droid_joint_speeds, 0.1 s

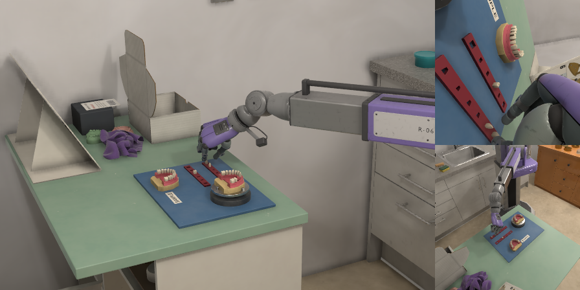R joints 41 87 176 17 -40 -72, 676 -508 41, 11 -57 -82, 98 19 0, 5, tips 15 31 122, 16 65 122, 6 36 87, -9 31 78, -19 32 71. Torso joints 599. Base. Camera 889 1336 812, -12 -92 -37, -99 14 -2

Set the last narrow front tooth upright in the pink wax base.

[0.00, -0.05, 0.005, 0.02, 0.05, -0.02, 0.95, 0.000, 0.000, 0.000, 0.000, 0.000, 0.000, 0.000, 0.000, 0.000, 0.000, 0.000, 0.000, 0.000, 0.000, 0.000, 0.000, 0.000, 0.000, 0.00]
